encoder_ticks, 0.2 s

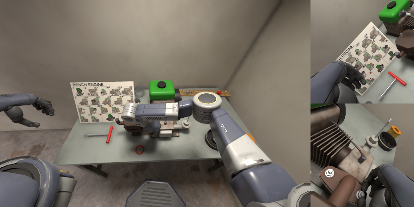R joints -14 80 -100 70 72 -106 166, 424 53 107, 5 12 -99, 19 -98 -11, 3, tips 16 33 106, 19 60 108, 7 43 67, -9 40 60, -21 39 54. L joints 97 68 -33 110 91 -113 -7, 297 437 362, 0 -1 -100, -99 17 0, 35, tips 15 -22 124, 21 -72 126, 4 -72 125, -13 -73 121, -28 -74 110. Torso joints 556. Base. Head 5 47. Camera 112 9 677, 68 5 -73, 8 -100 0
1891,2960,909,2845,2872,841,3934,3,16,33,106,19,60,108,7,43,67,-9,40,60,-21,39,54,3157,2826,1674,3302,3079,764,1964,35,15,-22,124,21,-72,126,4,-72,125,-13,-73,121,-28,-74,110,556,0,0,2048,2101,2583

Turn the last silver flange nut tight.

1892,2960,911,2844,2874,840,3935,6,16,31,107,18,62,108,7,43,67,-9,40,60,-21,39,54,3157,2826,1674,3302,3079,764,1965,35,15,-21,125,21,-72,126,4,-72,125,-13,-73,121,-29,-74,109,556,0,0,2048,2100,2583
